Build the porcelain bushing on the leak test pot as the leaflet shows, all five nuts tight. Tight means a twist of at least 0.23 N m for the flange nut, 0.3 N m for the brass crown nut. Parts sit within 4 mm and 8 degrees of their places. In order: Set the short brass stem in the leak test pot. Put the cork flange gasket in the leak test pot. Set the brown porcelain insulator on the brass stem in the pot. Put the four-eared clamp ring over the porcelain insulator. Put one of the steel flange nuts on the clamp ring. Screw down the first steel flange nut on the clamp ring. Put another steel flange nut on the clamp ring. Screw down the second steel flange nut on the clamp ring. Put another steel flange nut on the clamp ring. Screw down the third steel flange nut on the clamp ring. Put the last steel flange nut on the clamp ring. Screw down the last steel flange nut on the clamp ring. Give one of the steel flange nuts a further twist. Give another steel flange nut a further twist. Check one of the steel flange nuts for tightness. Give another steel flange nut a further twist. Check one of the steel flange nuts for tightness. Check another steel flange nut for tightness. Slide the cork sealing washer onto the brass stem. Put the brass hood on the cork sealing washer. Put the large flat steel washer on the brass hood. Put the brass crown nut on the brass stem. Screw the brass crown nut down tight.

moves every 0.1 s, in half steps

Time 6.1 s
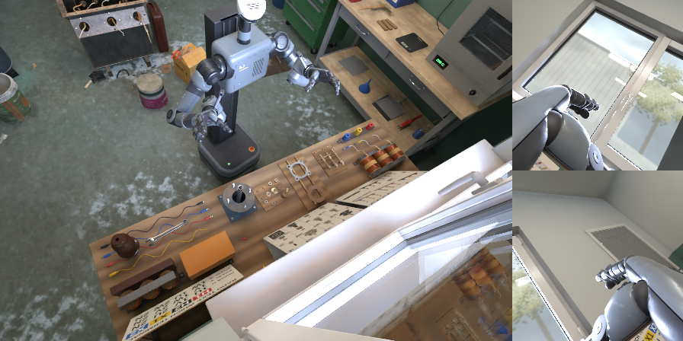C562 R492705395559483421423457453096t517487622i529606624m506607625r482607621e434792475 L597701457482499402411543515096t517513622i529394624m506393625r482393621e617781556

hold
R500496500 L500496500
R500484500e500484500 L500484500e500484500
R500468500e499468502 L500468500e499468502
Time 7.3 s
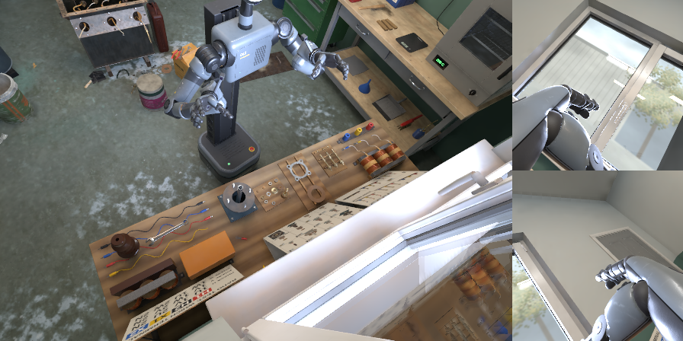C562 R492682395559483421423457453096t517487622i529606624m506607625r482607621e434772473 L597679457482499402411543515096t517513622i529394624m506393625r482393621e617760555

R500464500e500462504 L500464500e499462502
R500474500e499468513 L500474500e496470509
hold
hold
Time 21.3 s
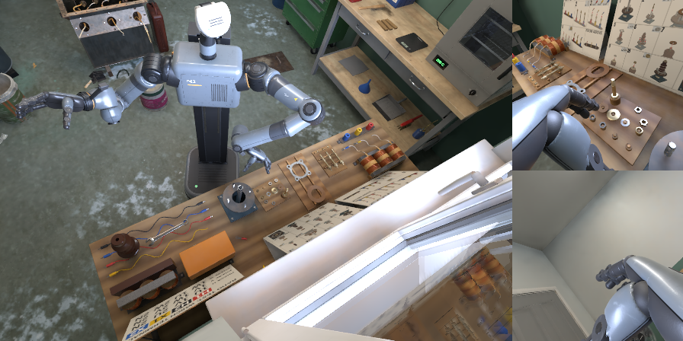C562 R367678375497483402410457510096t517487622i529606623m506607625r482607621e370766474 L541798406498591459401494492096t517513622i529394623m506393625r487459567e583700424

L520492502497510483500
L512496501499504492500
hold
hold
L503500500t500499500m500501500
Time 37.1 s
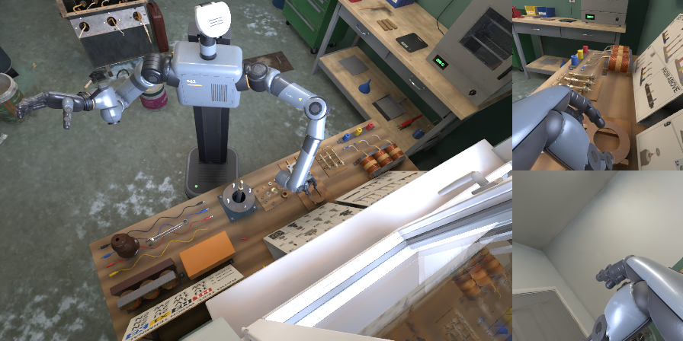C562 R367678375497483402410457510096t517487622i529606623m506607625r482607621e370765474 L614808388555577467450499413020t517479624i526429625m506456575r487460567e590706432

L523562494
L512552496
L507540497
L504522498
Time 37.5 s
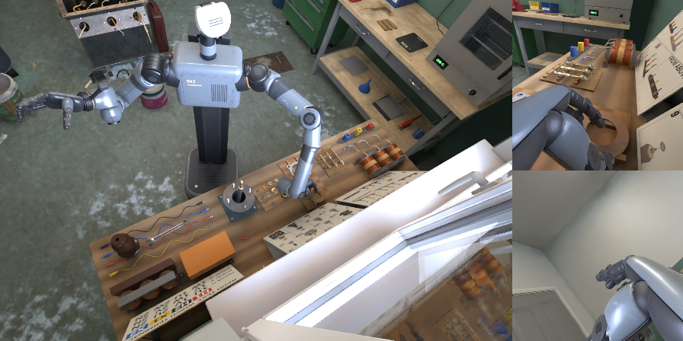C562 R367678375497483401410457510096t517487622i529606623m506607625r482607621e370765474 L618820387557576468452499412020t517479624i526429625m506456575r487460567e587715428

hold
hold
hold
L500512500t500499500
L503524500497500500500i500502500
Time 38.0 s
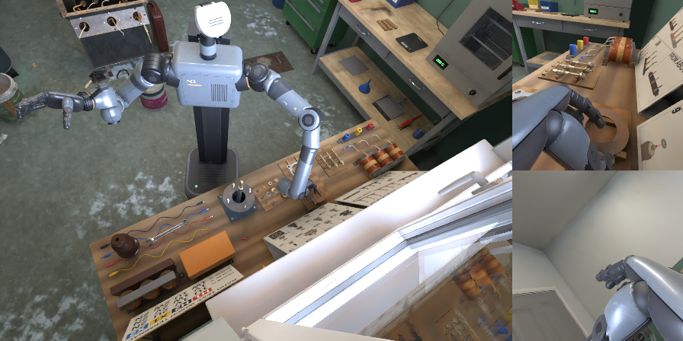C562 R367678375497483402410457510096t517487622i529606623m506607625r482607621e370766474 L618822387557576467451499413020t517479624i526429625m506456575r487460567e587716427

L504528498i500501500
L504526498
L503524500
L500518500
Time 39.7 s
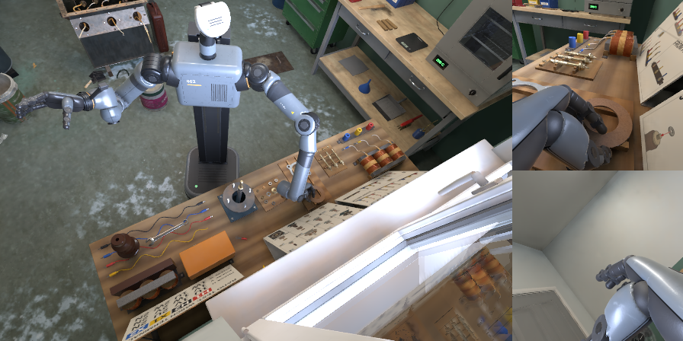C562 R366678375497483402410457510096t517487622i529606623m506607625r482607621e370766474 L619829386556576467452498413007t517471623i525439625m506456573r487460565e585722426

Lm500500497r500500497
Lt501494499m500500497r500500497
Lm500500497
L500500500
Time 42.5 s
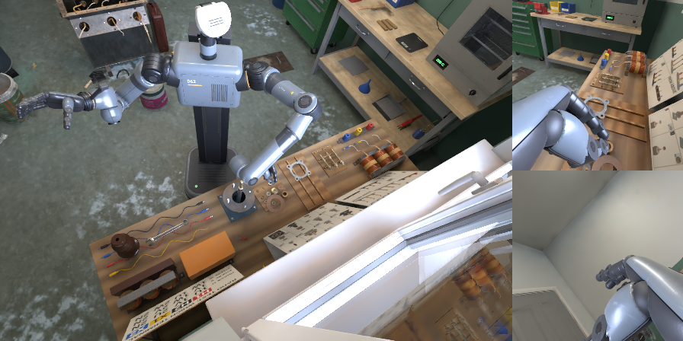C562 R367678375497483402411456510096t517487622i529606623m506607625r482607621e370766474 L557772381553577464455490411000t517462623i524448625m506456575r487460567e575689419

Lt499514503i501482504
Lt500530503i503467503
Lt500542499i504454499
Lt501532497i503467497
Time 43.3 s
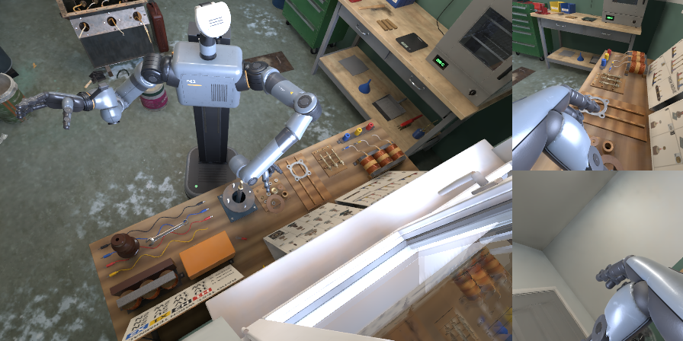C562 R367678375497483402410457510096t517487622i529606623m506607625r482607621e370766474 L556772381553576464455490411070t517512622i529396624m506456575r487460567e575690419

hold
hold
L507514497505504506500t500489502i499505501
L515530493511508512500t500484501i499511501
L522546489516510519500t500484497i499511501
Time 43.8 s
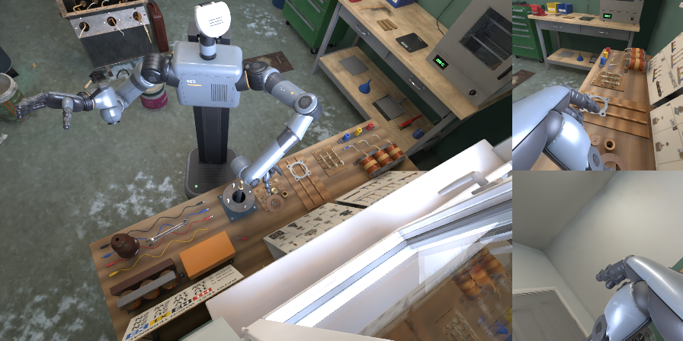C562 R366678375497483402410457510096t517487622i529606623m506607625r482607621e370766474 L558775380549580466453491412058t517503624i528401625m506456575r487460567e576691420

L526554487520512521500t500488492i499512496
L526560487520514524500t500488485i499511491
L523560484522514525500t500489488i499512486
L517560483523514523500t500490492i499511488
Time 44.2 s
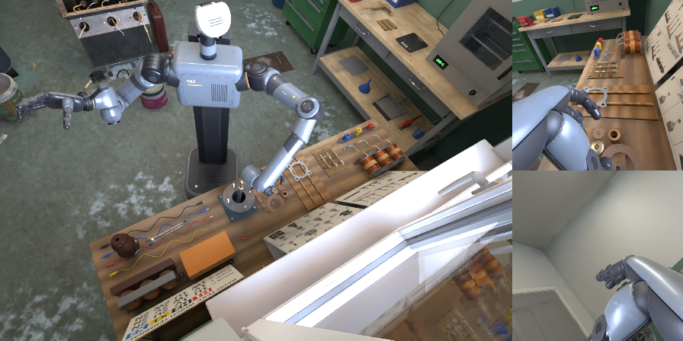C562 R367678375497483402410457510096t517487622i529606623m506607625r482607621e370765474 L563788378531592475446496416033t517486610i527418616m506456575r487460567e579696421

L513562482523516523500t500491497i499511493
L506562480523516523500t500496499i499509497
L502562477523514523500t500496500i500503499
L496562475524514522500t500501500i500501500
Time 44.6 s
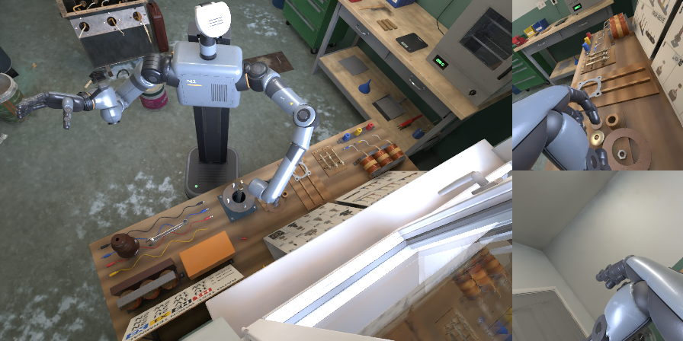C562 R367678375497483402410457510096t517487622i529606623m506607625r482607621e370765474 L564802374513599490437501422020t517479608i526429609m506456575r487460567e577705418

L491562474525514520500t500499499i500502499m500500498r500500498
L488564475523514519500t500499500i500502500m500501500r500501500
L489566478521514519500t500499500i500502500m500500499r500500499
L498564486514510515500m500500501r500500501
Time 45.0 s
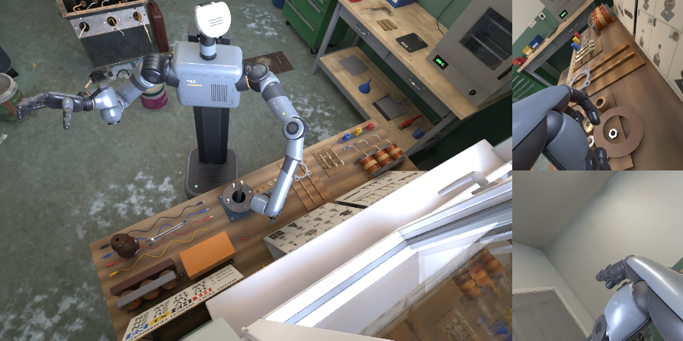C562 R367678375497483401410457510096t517487622i529606623m506607625r482607621e370765474 L561816369498600509429505430018t517478608i526431609m506457574r487460566e569718412

L505562496509506508500
L508552503
L508538506i500499500
L505520503
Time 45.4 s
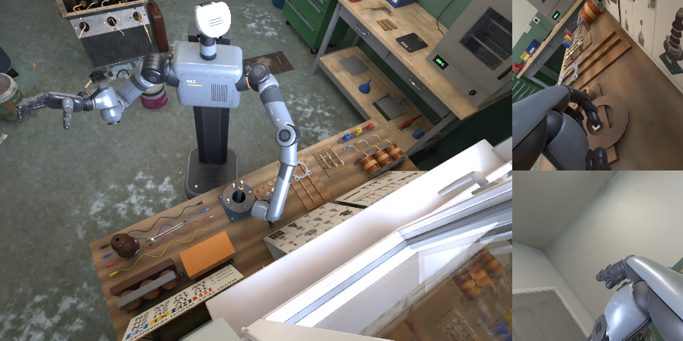C562 R367678375497483402410457510096t517487622i529606623m506607625r482607621e370765474 L562827369495599513427505432017t517477608i526431609m506456575r487460567e564727412

L502506501
hold
hold
L500500500
L502504501
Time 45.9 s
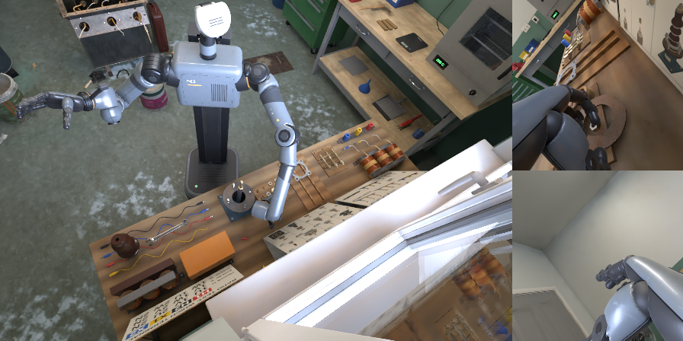C562 R367678375497483402410457510096t517487622i529606623m506607625r482607621e370766474 L562828369495599513427505432018t517477608i526430609m506456575r487460567e564728412

L503508502
L505510503
L503510502
L502512501502500501500
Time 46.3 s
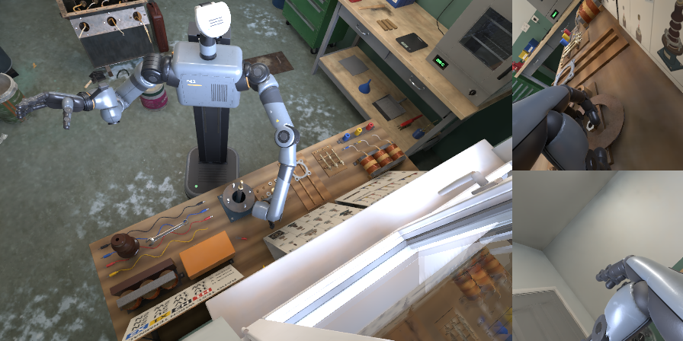C562 R367678375497483402410457510096t517487622i529606623m506607625r482607621e370766474 L563831370495599513427505432018t517477608i526430609m506456575r487460567e564729412

L502512501
L502512501
L500512500
L500508500
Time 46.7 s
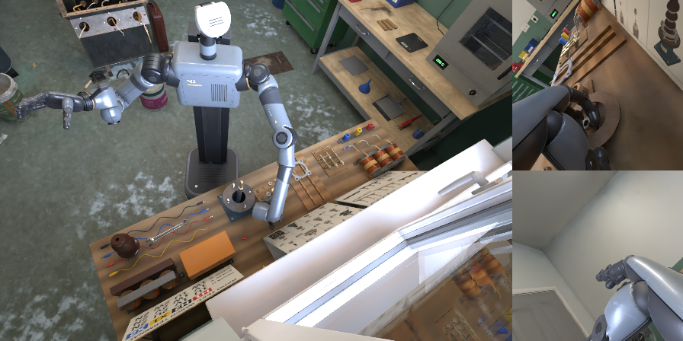C562 R367678375497483402410457510096t517487622i529606623m506607625r482607621e370765474 L563833370494599513427505432017t517477607i526430609m506456575r487460567e563732412

L500500500
Lt500500501
hold
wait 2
Lt501500500
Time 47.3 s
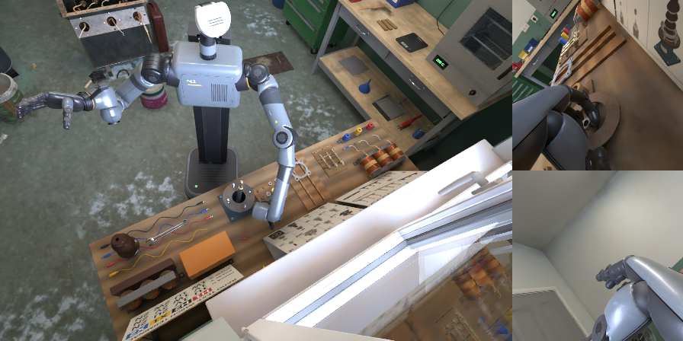C562 R367678375497483402410457510096t517487622i529606623m506607625r482607621e370766474 L563833370494599513427505432017t517477607i526430609m506456575r487460567e563731412

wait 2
L498500499t500499500i500502500
Lt500495500i500505500
L498500499
Li500505500
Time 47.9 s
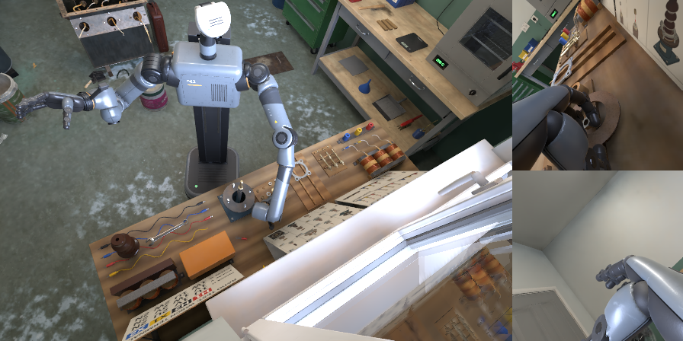C562 R367678375497483402410457510096t517487622i529606623m506607625r482607621e370766474 L563833369494599513427505432011t517473607i526435609m506456575r487460567e562732412

Li500505500
Lt500499500i500505500
Lt500498500i500505500
Lt500497500i500505500
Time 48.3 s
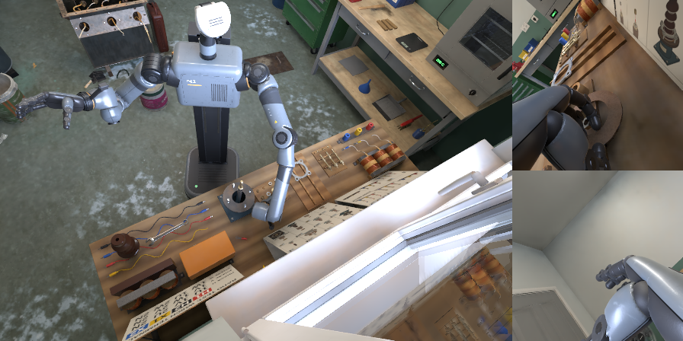C562 R367678375497483402410457510096t517487622i529606623m506607625r482607621e370765474 L563833369494599513427505432007t517472608i525439609m506456575r487460567e562732412

Lt500500499i500501499
L500502500t500498499i500502498m500500497r500500497
hold
Lt501496499i500503499m500500497r500500497
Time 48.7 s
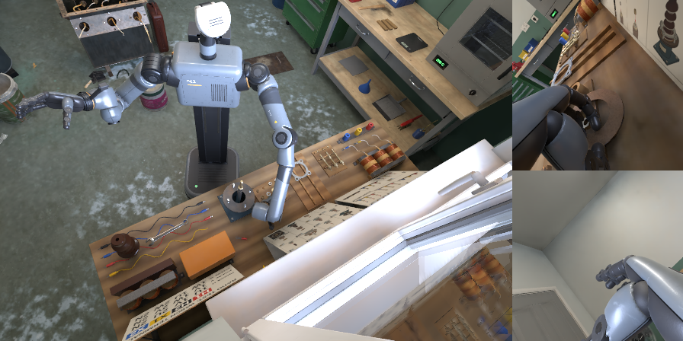C562 R367678375497483402410457510096t517487622i529606623m506607625r482607621e370765474 L563833369494599513427505432007t517471607i525440609m506456572r487460564e562732412

Lm500500497r500500497
Lm500500497r500500497
Lm500500497
Lm500500497r500499498
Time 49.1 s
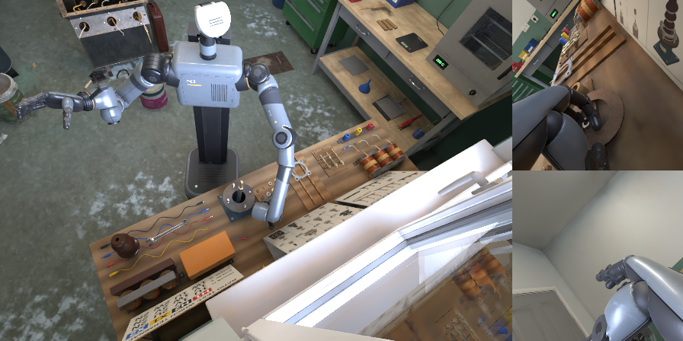C562 R367678375497483402410457510096t517487622i529606623m506607625r482607621e370766474 L563833369494599513427505432006t517471607i525440609m506456569r487460561e562732412

L500496503
L500490503
L500486500t500498499
L498482499m500500501
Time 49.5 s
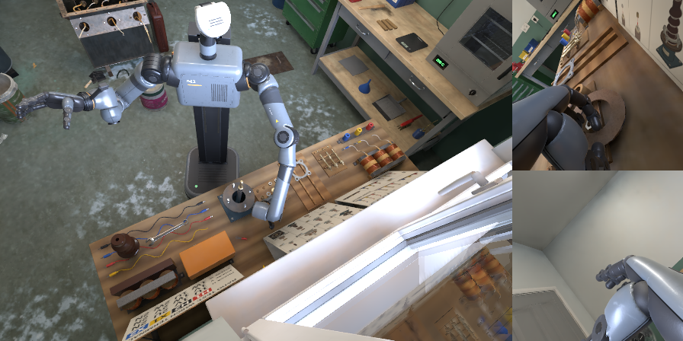C562 R367678375497483402410457510096t517487622i529606623m506607625r482607621e370766474 L563831370494599513427505432006t517471607i525440609m506456567r487459560e564730412

L500476500r500500501
L502468501
L500466500m500500501
L500470500
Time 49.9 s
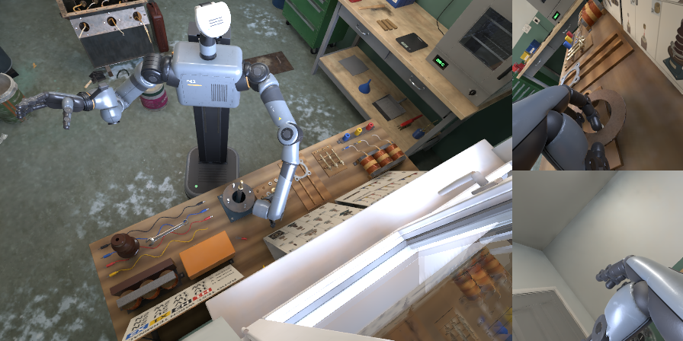C562 R367678375497483402410457510096t517487622i529606623m506607625r482607621e370766474 L563824370494599513427505432006t517471607i525440609m506456568r487459561e566725412

L500482500
hold
hold
L517500507498500499500
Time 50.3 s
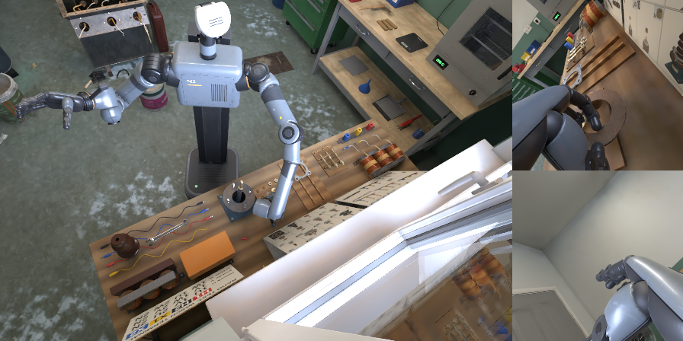C562 R367678375497483402410457510096t517487622i529606623m506607625r482607621e370766474 L563823370494599513427505432006t517471607i525440609m506456569r487459561e567724412

L536498515495498497500
L563496525492494494500
L585494532490492493500
L597494536490490493500
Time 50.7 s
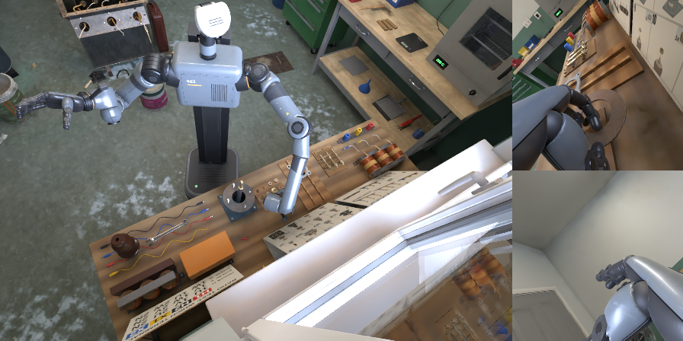C562 R367678375497483402410457510096t517487622i529606623m506607625r482607621e370766474 L579822375499600507430504428006t517471607i525440609m506456569r487459561e576720417

L599494537490490493500
L600494538489490492500
L600494538489492492500
L596498537489492492500
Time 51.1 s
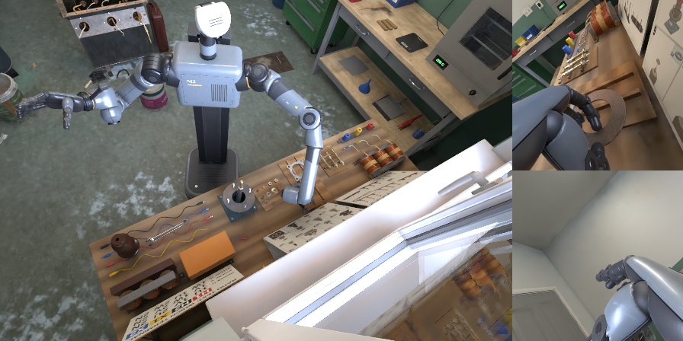C562 R367678375497483402410457510096t517487622i529606623m506607625r482607621e370766474 L601821383504600498436501423006t517471607i525440609m506456569r487459561e587715427

L590504536490492493500
L575516528493496495500
L558526521497498498500
L543530515
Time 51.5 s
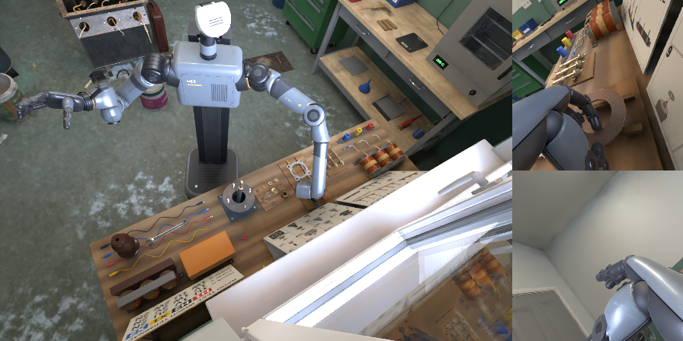C562 R367678375497483402410457510096t517487622i529606623m506607625r482607621e370766474 L616825389507600494438500421006t517471607i525440609m506456569r487459561e591715433

L530524509
L515514506
hold
hold
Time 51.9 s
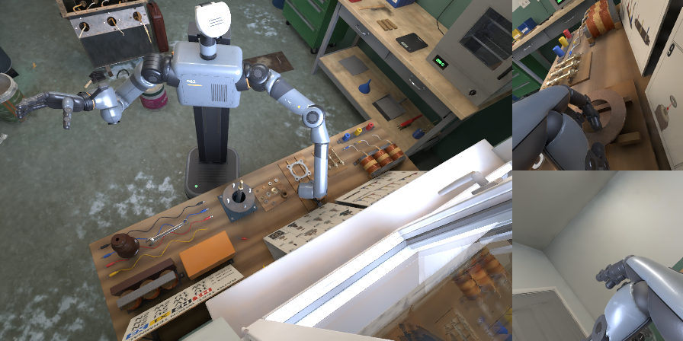C562 R367678375497483402410457510096t517487622i529606623m506607625r482607621e370765474 L619827390507600494438500421006t517471607i525440609m506456569r487459561e591718434

hold
hold
L501504498
L502508501
L502512501
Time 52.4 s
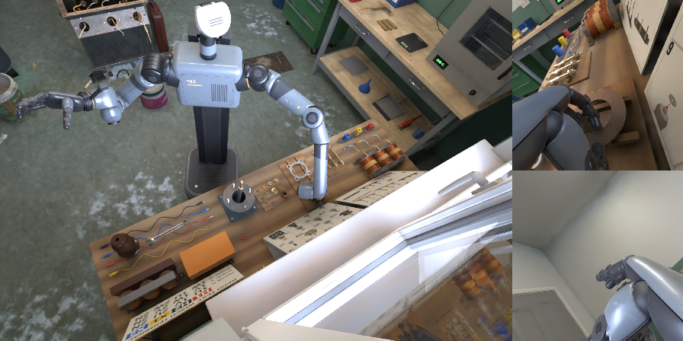C562 R367678375497483402410457510096t517487622i529606623m506607625r482607621e370766474 L619829390507600494438500421006t517471607i525440609m506456569r487459561e591718433

L500512500
L500512500
L500510500
L500500500
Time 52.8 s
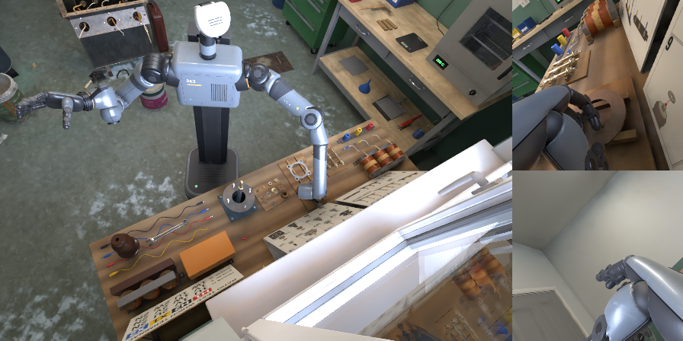C562 R366678376497483402410457510096t517487622i529606623m506607625r482607621e370765474 L619830390507600494438500421006t517471607i525440609m506456569r487459561e591720433

hold
hold
hold
L499500502
hold
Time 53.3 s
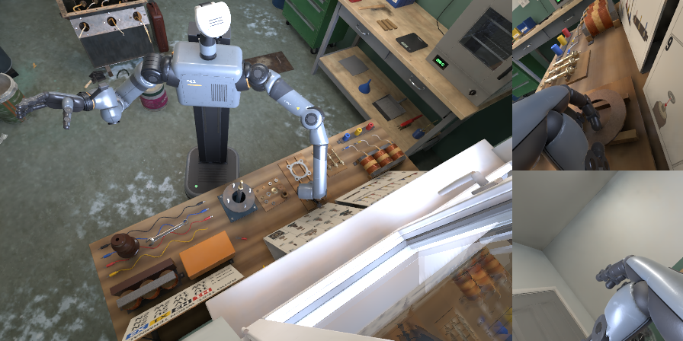C562 R367678375497483402410457510096t517487622i529606623m506607625r482607621e370766474 L619830390507600494438500421006t517471607i525440609m506456569r487459561e591720433

Lt501499500i500502499
Li500501500
Lt500501500i500499500
Lt500502500i500498500
Lt500503500i500497500
Lt500506501i501493500m500500502r500500502
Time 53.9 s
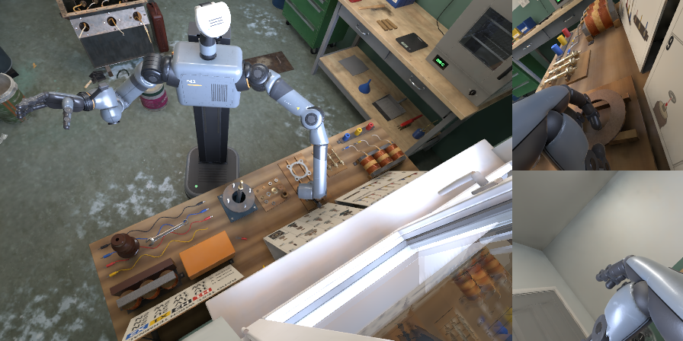C562 R367678375497483402410457510096t517487622i529606623m506607625r482607621e370766474 L619830390507600494438500421010t517473607i525438609m506456569r487459561e591720433

Lt500506501i501491500m500500504r500501504
Lt500503500i501493500m500500505r500501504
Lr500501503
Lm500500502r500500502
Lm500500501
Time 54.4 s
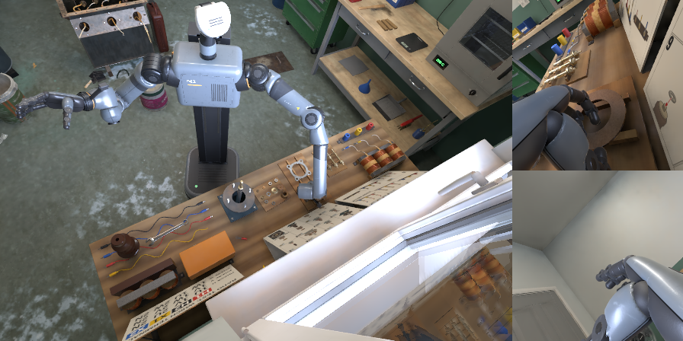C562 R367678375497483402410457510096t517487622i529606623m506607625r482607621e370765474 L619830390507600494438500421018t517477608i526430609m506456574r487460566e591720433

Lm500500501
Lr500500501
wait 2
L500488500
L500476500498500496500
L496474502492498487500
